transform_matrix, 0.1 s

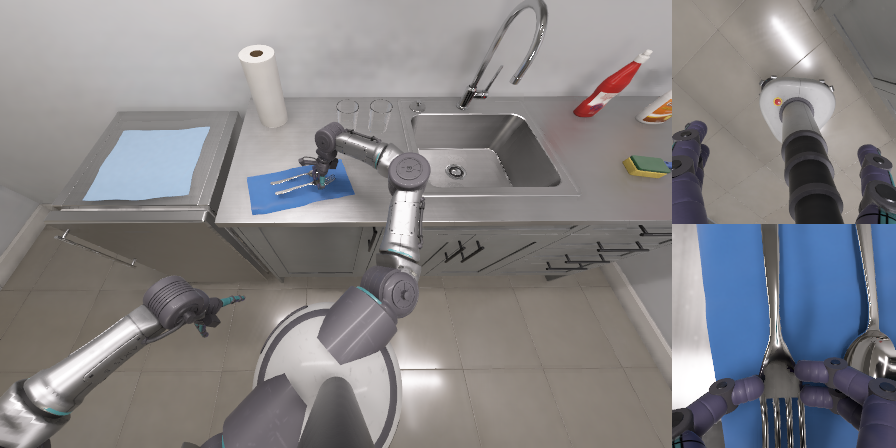R 385 -326 32, 14 24 -96, 85 -52 -1, 17, tips 0 -16 84, 8 11 85, -8 13 84. L 250 89 52, 0 0 -100, 0 -100 0, 83, tips 0 50 96, 8 -49 97, -8 -49 97. Camera 26 -46 593, 33 -34 -88, -71 -70 0
right matrix: 0.503 0.853 0.136 0.385 0.820 -0.521 0.236 -0.326 0.272 -0.007 -0.962 0.032; gripper: 0.017; thumb: 0.000 -0.016 0.084; index: 0.008 0.011 0.085; middle: -0.008 0.013 0.084
left matrix: 1.000 0.001 0.001 0.250 0.001 -1.000 0.000 0.089 0.001 0.000 -1.000 0.052; gripper: 0.083; thumb: 0.000 0.050 0.096; index: 0.008 -0.049 0.097; middle: -0.008 -0.049 0.097

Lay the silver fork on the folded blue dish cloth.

right matrix: 0.496 0.858 0.134 0.390 0.825 -0.514 0.237 -0.316 0.272 -0.007 -0.962 0.013; gripper: 0.002; thumb: 0.000 -0.011 0.082; index: 0.008 0.008 0.083; middle: -0.008 0.010 0.082
